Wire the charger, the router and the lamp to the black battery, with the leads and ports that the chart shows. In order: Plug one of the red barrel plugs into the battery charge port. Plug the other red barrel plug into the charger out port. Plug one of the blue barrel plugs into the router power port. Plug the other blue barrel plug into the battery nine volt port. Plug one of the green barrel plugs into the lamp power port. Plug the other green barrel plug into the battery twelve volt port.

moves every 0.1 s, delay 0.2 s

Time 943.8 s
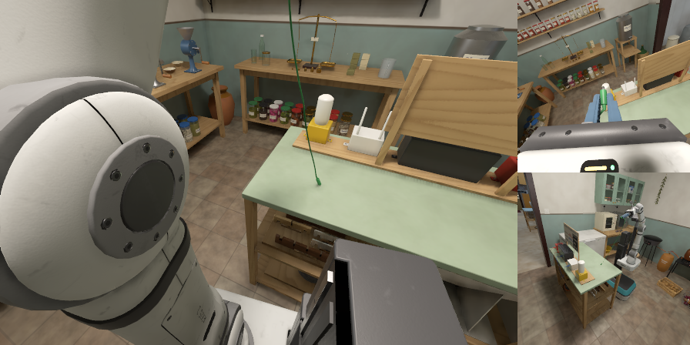C539 R513479382545547576579518442012e475514269 E425540

R451525511494494504500
R451526512494494504500
R452528511494495503500
R453528510494496502500
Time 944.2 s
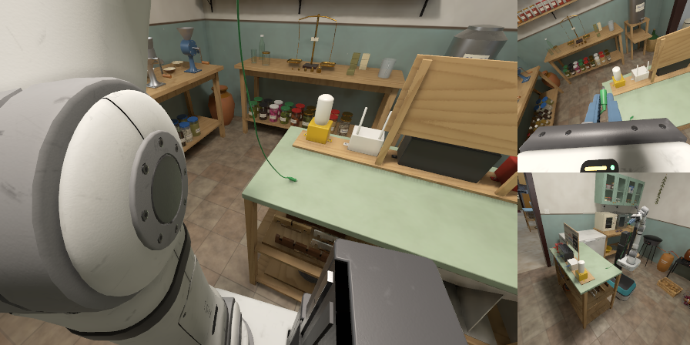C539 R494489385537554575582518446012e476514268 E425540

R453529511493497501500
R454530511493498501500
R455530511494498500500
R455529510495499499500
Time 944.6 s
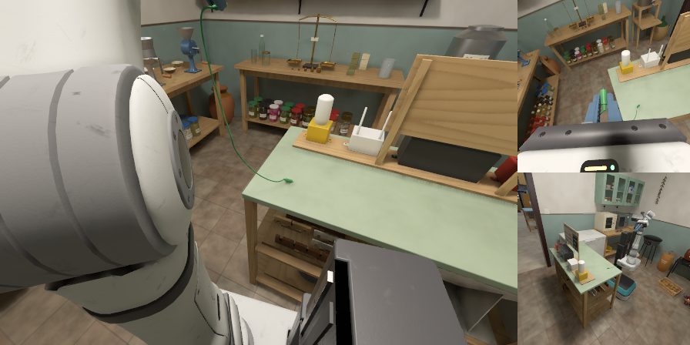C539 R470503390532563571585514449012e476514272 E425540

R455530510495499498500
R456531510495500497500
R459530509496501496500
R462528509496501496500
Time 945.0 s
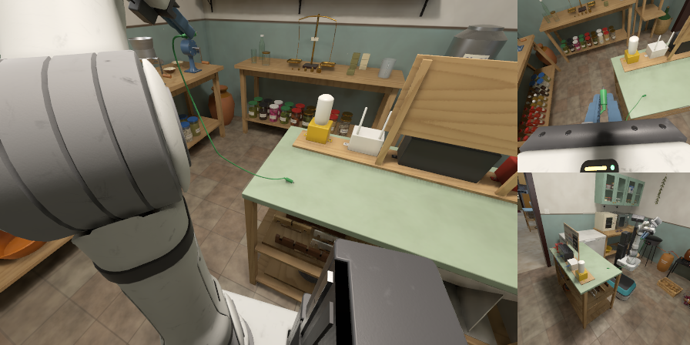C539 R451516393534566566585507449012e472514280 E425540

R469522507497501497500
R479515505499501498500
R489508502
hold
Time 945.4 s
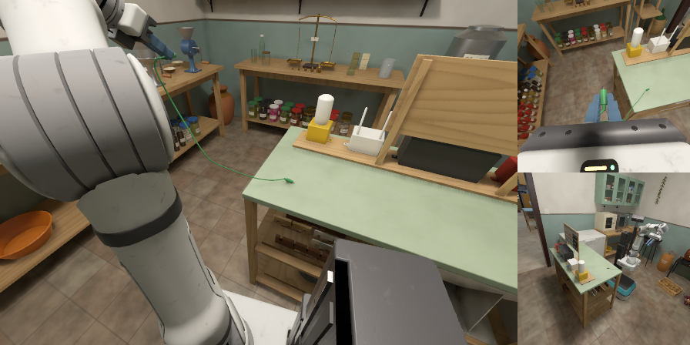C539 R437526396539567563585500447012e466515287 E425540

hold
hold
hold
hold
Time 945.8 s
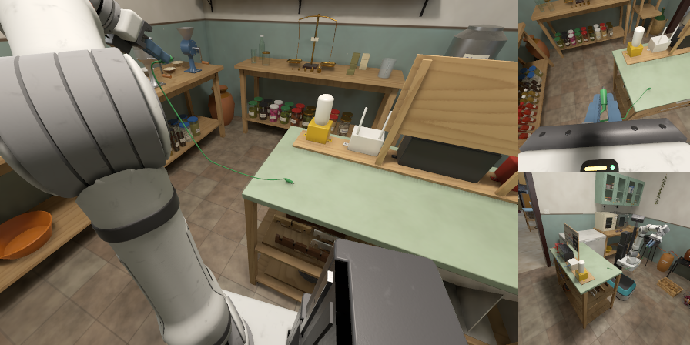C539 R436526396539567563585501447012e466515288 E425540

hold
hold
hold
B502500498
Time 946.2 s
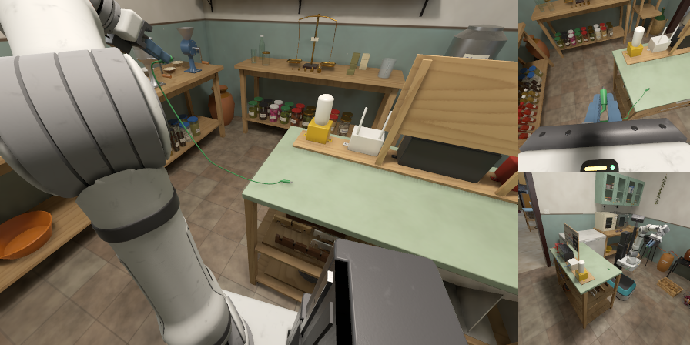C539 R436526396539567563585500447012e466515287 E425540

B505500496
B508500492
B510500488
B513500483
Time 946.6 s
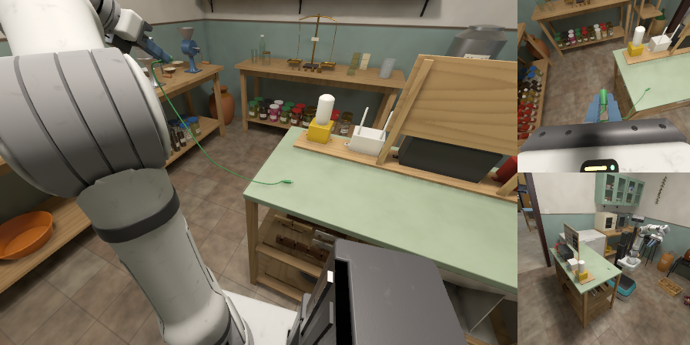C539 R436526396539567563585501447012e466515288 E425540

B517500480
B520499476
R500500500 B522499472
B525499470
